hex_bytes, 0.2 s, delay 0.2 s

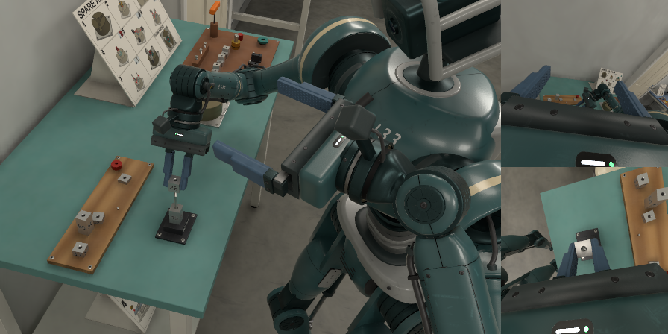R -95 710 708, -10 89 -44, -97 1 22, 24. L 37 330 440, -78 7 62, 59 -23 77, 110. Base. Camera 852, 6 68 73, 100 -9 0

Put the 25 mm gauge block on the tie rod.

7D77FE84A800800800D5E800800800800800800000800800800
